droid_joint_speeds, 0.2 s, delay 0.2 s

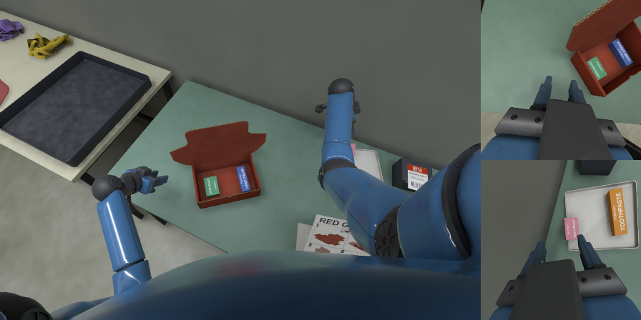R joints 25 32 64 -28 -85 78, 563 -556 193, -3 -50 -87, -97 21 -9, 64. L joints 13 -4 104 31 -79 -52, 501 201 159, 45 -41 -80, -63 -77 4, 35. Torso joints 799. Base. Head -12 61. Camera 95 -14 926, 47 -10 -88, -21 -98 0

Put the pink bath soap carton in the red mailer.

[0.37, -0.33, -0.10, 0.57, 0.85, -0.09, 0.32, 0.00, 0.00, 0.00, 0.00, 0.00, 0.00, 0.62, 0.000, 0.000, 0.000, 0.00, 0.00, 0.00]
